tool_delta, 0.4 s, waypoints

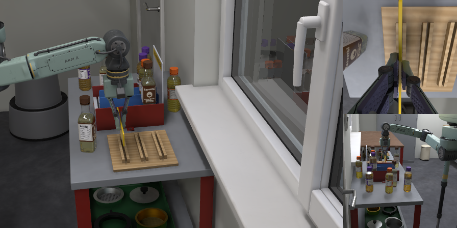R -155 719 1445, 0 100 0, 98 0 18, 3. Base. Camera 816, 0 43 90, 100 0 0

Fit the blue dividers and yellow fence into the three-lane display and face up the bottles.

R605475462500500500498 B500500500
